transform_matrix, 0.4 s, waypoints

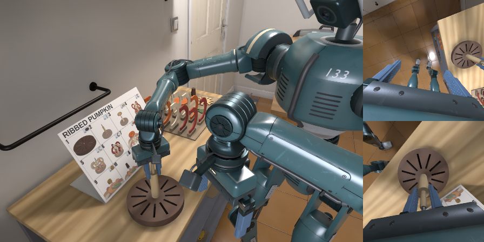R 494 -210 145, 0 0 -100, 100 3 0, 27. L 477 109 327, 0 0 -100, 0 -100 0, 110. Base. Camera 686 334 719, -41 -73 -54, -87 49 -1
right matrix: -0.029 1.000 0.002 0.494 1.000 0.029 -0.004 -0.210 -0.005 0.002 -1.000 0.145; gripper: 0.027
left matrix: 1.000 0.000 0.000 0.477 0.000 -1.000 0.000 0.109 0.000 0.000 -1.000 0.327; gripper: 0.110
base: 0.000 0.000 0.000

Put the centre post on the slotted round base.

right matrix: 0.439 0.898 0.004 0.494 0.898 -0.439 0.004 -0.209 0.005 0.002 -1.000 0.145; gripper: 0.001
